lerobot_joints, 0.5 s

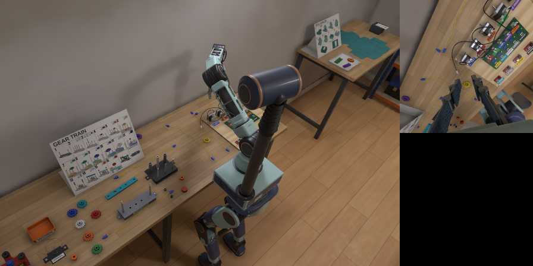R joints -6 54 -59 73 43 87 -13, 523 -219 230, -16 12 -98, -62 -79 1, 32. Torso joints 394. Base. Camera -479 892 1384, 49 -51 -71, -65 -76 9
{"j1.pos": -6.1, "j2.pos": 54.4, "j3.pos": -58.8, "j4.pos": 73.4, "j5.pos": 42.7, "j6.pos": 87.5, "j7.pos": -12.9, "grip.pos": 23, "t1.pos": 394.1, "forward.pos": 0.0, "left.pos": 0.0, "turn_left.pos": 0.0}

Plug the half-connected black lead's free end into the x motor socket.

{"j1.pos": 13.4, "j2.pos": 72.9, "j3.pos": -47.0, "j4.pos": 50.3, "j5.pos": 57.4, "j6.pos": 105.5, "j7.pos": 15.8, "grip.pos": 23, "t1.pos": 393.9, "forward.pos": 0.0, "left.pos": 0.1, "turn_left.pos": 0.0}
